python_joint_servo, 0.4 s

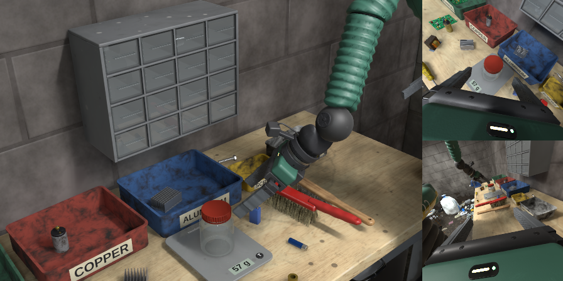R joints 34 48 12 137 76 63 -2, 355 -49 224, 18 94 -30, 98 -19 -1, 110. L joints 19 46 -38 123 132 41 48, 428 568 175, 57 35 -74, 53 -85 1, 110. Torso joints 830. Camera -255 1265 839, 66 -58 -47, -67 -74 -3
right.servo_j([0.594, 0.839, 0.213, 2.394, 1.334, 1.091, -0.028])
right.gripper.move(0.110)
left.servo_j([0.332, 0.801, -0.658, 2.150, 2.302, 0.714, 0.842])
left.gripper.move(0.110)
torso.move(0.830)

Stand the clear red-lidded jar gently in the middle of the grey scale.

finish()
